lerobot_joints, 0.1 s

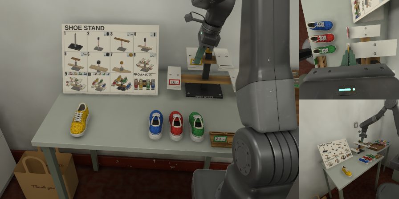R joints -11 39 77 16 61 -86, 589 97 204, 1 25 -97, 100 -1 1, 2. Torso joints 453. Base. Camera -324 223 687, 80 5 -60, 6 -100 0
{"j1.pos": -11.1, "j2.pos": 38.6, "j3.pos": 77.5, "j4.pos": 16.4, "j5.pos": 61.2, "j6.pos": -85.9, "grip.pos": 2, "t1.pos": 453.1, "forward.pos": 0.0, "left.pos": 0.0, "turn_left.pos": 0.0}

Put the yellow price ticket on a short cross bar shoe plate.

{"j1.pos": -11.0, "j2.pos": 38.7, "j3.pos": 77.2, "j4.pos": 16.7, "j5.pos": 61.8, "j6.pos": -86.1, "grip.pos": 15, "t1.pos": 453.1, "forward.pos": -0.1, "left.pos": 0.0, "turn_left.pos": 0.0}
